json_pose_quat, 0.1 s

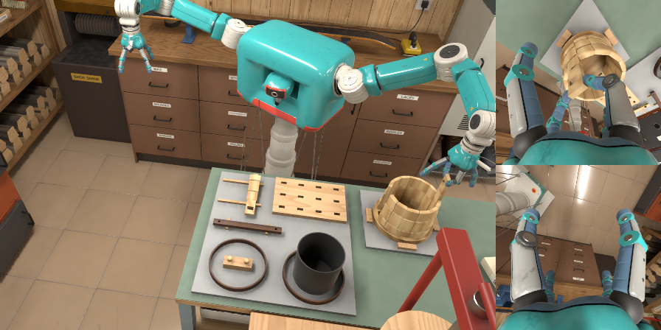R 441 -423 291, -1 -1 -100, -1 -100 1, 126, tips 0 -73 123, 72 0 123, 0 72 123, -72 0 123. L 189 695 232, 6 -9 -99, 86 50 1, 24, tips 0 17 123, 75 0 121, 0 -20 122, -76 0 122. Base. Camera 1257 716 1060, -59 -43 -69, -62 78 5
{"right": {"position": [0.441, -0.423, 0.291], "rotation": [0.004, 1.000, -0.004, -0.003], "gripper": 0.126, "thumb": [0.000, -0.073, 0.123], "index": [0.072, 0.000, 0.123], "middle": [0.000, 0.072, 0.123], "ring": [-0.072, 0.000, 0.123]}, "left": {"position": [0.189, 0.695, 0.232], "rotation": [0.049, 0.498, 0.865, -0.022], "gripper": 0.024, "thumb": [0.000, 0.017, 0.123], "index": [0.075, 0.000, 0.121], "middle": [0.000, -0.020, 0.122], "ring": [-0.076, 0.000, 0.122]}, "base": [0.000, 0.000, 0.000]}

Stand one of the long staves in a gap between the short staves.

{"left": {"position": [0.189, 0.694, 0.227], "rotation": [0.052, 0.498, 0.865, -0.019], "gripper": 0.009, "thumb": [0.000, -0.009, 0.106], "middle": [0.000, 0.017, 0.094], "ring": [-0.077, 0.000, 0.121]}}
